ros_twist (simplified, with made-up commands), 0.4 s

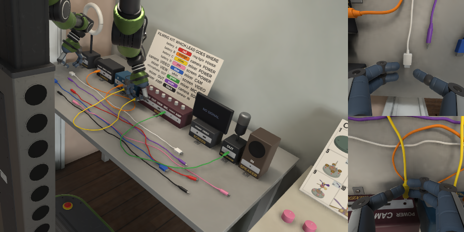R 438 51 30, -1 7 -100, -11 99 7, 4, tips 0 -11 127, 12 10 130, -12 10 130. L 371 467 36, 4 -1 -100, -100 8 -4, 25, tips 0 22 129, 12 -20 130, -12 -21 130. Base. Camera -491 -863 742, 70 51 -50, 66 -73 18

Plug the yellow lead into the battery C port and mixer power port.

right_twist: {linear: {x: 0.000, y: 0.000, z: 0.000}, angular: {x: 0.00, y: 0.00, z: 0.00}}
right_gripper: {position: 0.000}
right_thumb: {thumb_x: 0.000, thumb_y: 0.000, thumb_z: 0.000}
right_index: {index_x: 0.000, index_y: 0.000, index_z: 0.000}
right_middle: {middle_x: 0.000, middle_y: 0.000, middle_z: 0.000}
left_twist: {linear: {x: -0.001, y: 0.004, z: -0.013}, angular: {x: -0.01, y: 0.00, z: 0.08}}
left_gripper: {position: 0.026}
left_thumb: {thumb_x: 0.000, thumb_y: 0.000, thumb_z: 0.000}
left_index: {index_x: 0.000, index_y: 0.000, index_z: 0.000}
left_middle: {middle_x: 0.000, middle_y: 0.000, middle_z: 0.000}
cmd_vel: {linear: {x: 0.000, y: 0.000}, angular: {z: 0.000}}
